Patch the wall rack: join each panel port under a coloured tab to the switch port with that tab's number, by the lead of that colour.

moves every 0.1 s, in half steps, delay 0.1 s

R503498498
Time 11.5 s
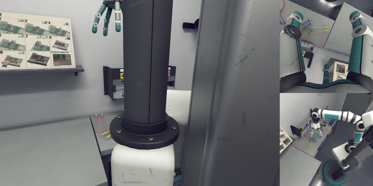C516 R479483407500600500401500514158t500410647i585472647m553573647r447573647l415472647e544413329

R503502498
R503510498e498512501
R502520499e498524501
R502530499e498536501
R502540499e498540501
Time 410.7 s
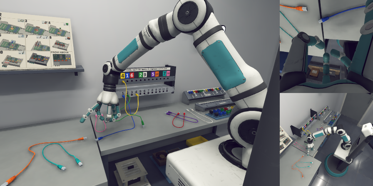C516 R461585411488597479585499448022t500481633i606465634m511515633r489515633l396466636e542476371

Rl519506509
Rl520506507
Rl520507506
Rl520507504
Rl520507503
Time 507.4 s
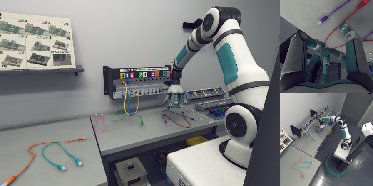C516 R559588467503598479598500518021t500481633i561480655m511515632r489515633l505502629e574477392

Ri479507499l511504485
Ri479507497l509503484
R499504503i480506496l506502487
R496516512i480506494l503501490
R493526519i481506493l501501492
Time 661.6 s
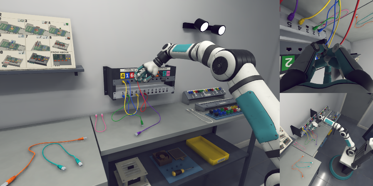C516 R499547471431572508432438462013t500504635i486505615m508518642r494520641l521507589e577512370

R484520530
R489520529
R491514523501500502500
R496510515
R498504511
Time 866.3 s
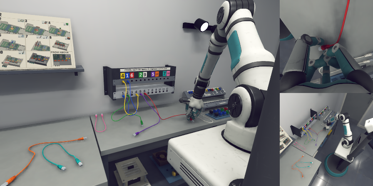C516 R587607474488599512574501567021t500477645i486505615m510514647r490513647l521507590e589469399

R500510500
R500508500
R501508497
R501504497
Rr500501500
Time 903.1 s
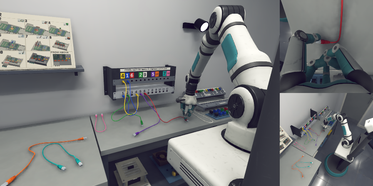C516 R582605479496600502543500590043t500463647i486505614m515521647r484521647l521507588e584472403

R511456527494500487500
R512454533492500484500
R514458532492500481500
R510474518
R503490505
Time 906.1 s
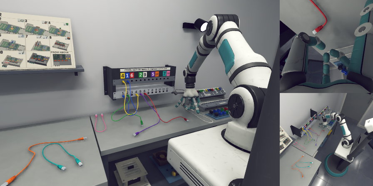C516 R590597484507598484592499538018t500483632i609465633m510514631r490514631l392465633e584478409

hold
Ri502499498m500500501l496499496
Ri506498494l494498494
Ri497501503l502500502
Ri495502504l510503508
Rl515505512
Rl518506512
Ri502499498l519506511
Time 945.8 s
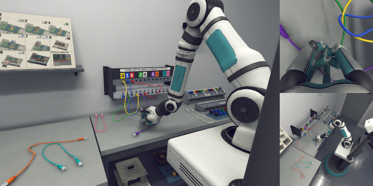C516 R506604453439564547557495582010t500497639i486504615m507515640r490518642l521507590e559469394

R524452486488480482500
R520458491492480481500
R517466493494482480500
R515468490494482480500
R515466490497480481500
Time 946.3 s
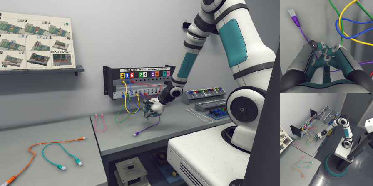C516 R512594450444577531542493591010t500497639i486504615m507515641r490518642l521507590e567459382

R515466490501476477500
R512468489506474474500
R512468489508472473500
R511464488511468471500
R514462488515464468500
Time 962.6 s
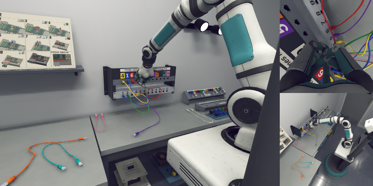C516 R508551489489580559412519457010t500497639i486504615m506514640r487517642l521507590e564456374

R508494497512480482500
R508494497510480483500
R506496498508488490500
hold
hold
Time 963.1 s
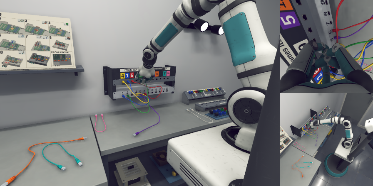C516 R509550489490576564423534446010t500498639i486504615m506515640r487517642l521507590e565455372

R504498499500500500500
hold
hold
hold
R501498502503498501500
R499498506506496501500
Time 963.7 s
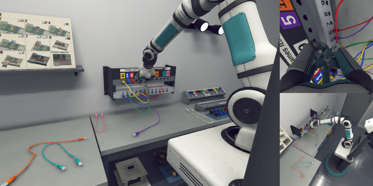C516 R510550489490576565423535446010t500497639i486504615m506514640r487517642l521507590e565455372

R499500506508494502500
R499500506508494502500
R499500506
R499498506
R501498504501500502500
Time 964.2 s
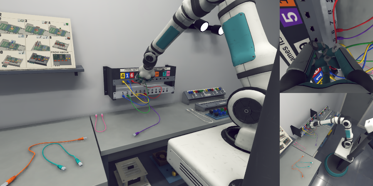C516 R508550491486572568425538445010t500498639i486504615m506514640r487517642l521507590e565455372

R502498503
R502500503
hold
R503502501
R506502501
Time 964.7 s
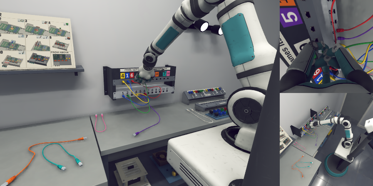C516 R508551492486572568425537445010t500497639i486504615m506514640r487517642l521507590e564456373

R507502503
R508500502
hold
R508498502
hold
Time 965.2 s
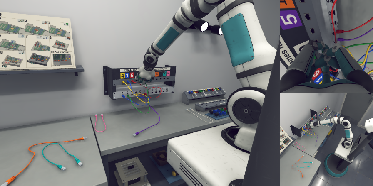C516 R509551492486572568425537445010t500497639i486504615m506514640r488517642l521507590e564456374

R506498501500502500500
R504498502500504500500
R503498501500506500500
R501498502500508500500
R501498502500508500500
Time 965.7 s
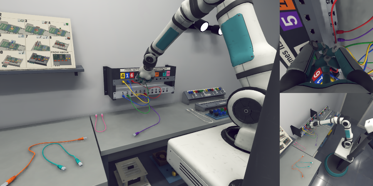C516 R509551492488572569424537447010t500498638i486504615m507515641r488518642l521507590e564456374

R500498500500510500500
R500498500500510500500
R500500500500510500500
R500500500501510502500
R499498498500510500500
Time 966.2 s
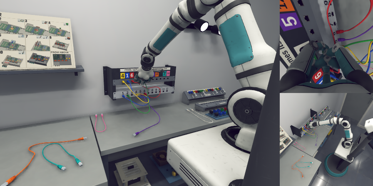C516 R509551492494572569420537454010t500498638i486504615m507514641r488518642l521507590e562457374

R499498498500510500500
R497498499500508500500
R497498499500508500500
hold
hold
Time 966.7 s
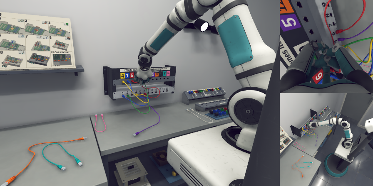C516 R508551492499572570416537460010t500498638i486504615m507514641r488518642l521507590e560457375

hold
hold
hold
R499496503497502499500
R498494501493504497500
R497494502492506496500
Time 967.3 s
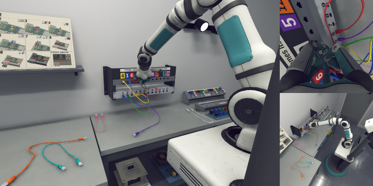C516 R508551492500573569416537461010t500498638i486504615m507514641r488518642l521507590e560458375

R497494502492506496500
R497494502492506496500
R496492501491504497500
R496494501492504498500
R494494502494504499500
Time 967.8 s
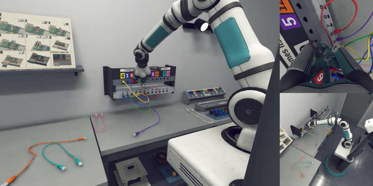C516 R507550492506577563416538462010t500497638i486504615m507514640r488517642l521507590e558459377

R496494501500502500500
R496492501507500503500
R496492501508500504500
R496492501507500503500
R495492503503500501500
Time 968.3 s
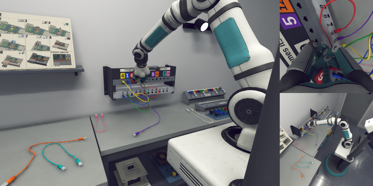C516 R507550492507577563415538464010t500498639i486504615m506514640r488517642l521507590e557459377

R495492503498498501500
R495492503498498501500
hold
R495494503
hold
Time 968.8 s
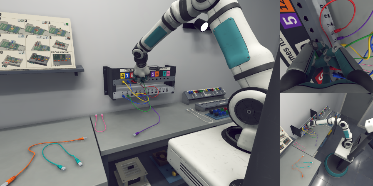C516 R507550492508578563415538463010t500497639i486504615m506514640r488517642l521507590e557460378

hold
R494492506
R493492507
R492492510504500502500
R492492510
R491494511504498502500
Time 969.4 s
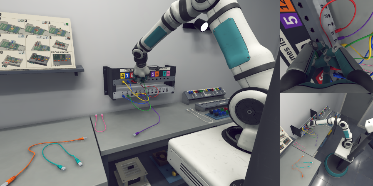C516 R506549492508577563415538464010t500497639i486504615m507513640r489517642l521507590e557460378

R490494514
R490494517t500514488
R488494518504500502500r501489495
R487494521r501489495
R486494522505500504500
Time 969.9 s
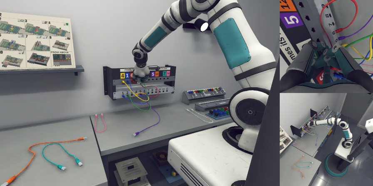C516 R506549493508576564415539464009t500497638i486504615m507513640r490518642l521507590e557460378

R486494522
Rt500510492
hold
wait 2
R488494518
R488494515
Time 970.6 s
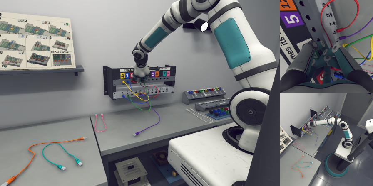C516 R506549493507576565415538464009t500496639i486504615m508512639r492518642l521507590e557460378

R489496512499500503500
R491496508
R492496506
R492496503500502500500
R492494503
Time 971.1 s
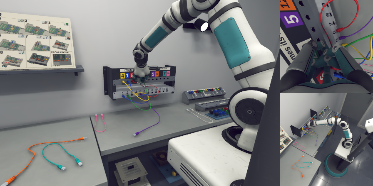C516 R506549493506576565415538464009t500496639i486504615m507512639r491517642l521507590e557460378

R493494500
R490494500
R488494501
hold
hold
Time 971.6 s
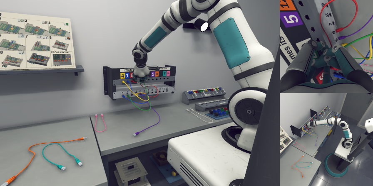C516 R506549493507576564415538464009t500496639i486504615m507512639r490516643l521507590e557460378

hold
hold
R491494504
R490492507
R490492510
R489492512502500503500
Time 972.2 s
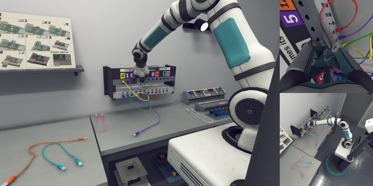C516 R506549493507576564415538464009t500495639i486504615m507512639r491516643l521507590e557460378

R487492513
R488492515
R490492517
R491494518
hold
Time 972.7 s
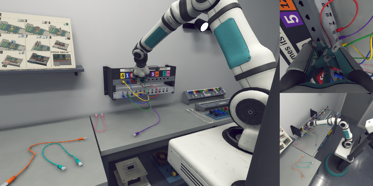C516 R506549493507576565415538464009t500496639i486504615m507512639r491517642l521507590e557460378

hold
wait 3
R491494516
R493496512
R496496508
R496496505500502500500
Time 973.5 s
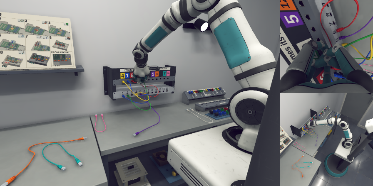C516 R506549493506576565415538464009t500495639i486504615m508512639r492517642l521507590e557460378

R498496504
R499496503
R503498505
Rt500511492
R502500506
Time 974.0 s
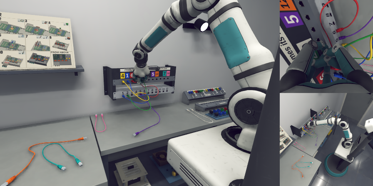C516 R506549493506576565415538464009t500496639i486504615m507512639r491517642l521507590e557459378

R502500506t500510493
hold
Rt500509493r500492496
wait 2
R500498507
R500498510
R496498512
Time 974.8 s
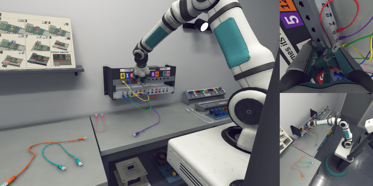C516 R506549493506576565415538464009t500496639i486504615m507512640r491518642l521507590e557460378

R496498515
R494496516501502502500
R493496519
R491496518
R489496519
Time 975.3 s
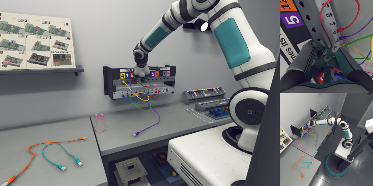C516 R506549493506576565415538464009t500495639i486504615m508511640r493518642l521507590e557460378

R486496519503500501500
R486494519
hold
Rt500508494
Rr498493498
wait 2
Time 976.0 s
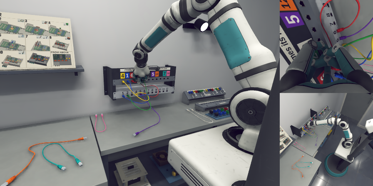C516 R506549494506576565415538464009t500495638i486504615m508511639r494517641l521507590e557460379

R487494516
R487496513
R491496511500500500500
R491496508
R492496506
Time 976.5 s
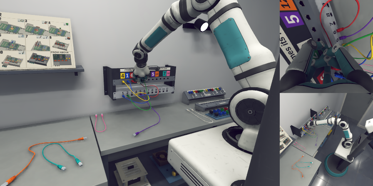C516 R506549493506576565415538464008t500495638i486504615m508511639r494517642l521507590e557460379

R492496503
R494496502
R493496500
R490496500
Rt500509494
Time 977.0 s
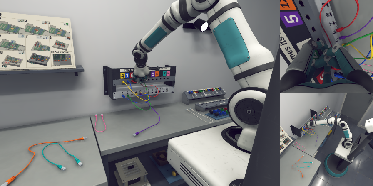C516 R506549493507576565415538464009t500494639i486504615m508511639r493516642l521507590e557460378

hold
R491494501t500508494
Rr498494497
Rt500508495
Rm498492496r498494498
R491494501
hold
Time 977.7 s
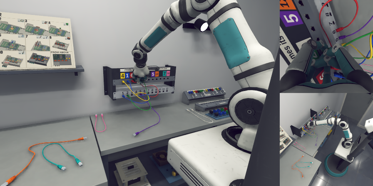C516 R506549493507576565415538464008t500494639i486504615m508511639r492516642l521507590e557460378

R491494504
R491494508
R490494510
R487494513
R487492516
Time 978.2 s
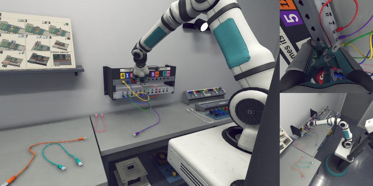C516 R506549493507576565415538465008t500494639i486504615m508510640r493516642l521507590e556460378

R488492518
R486492519
R486492522
R485492525t500507496
R486492526
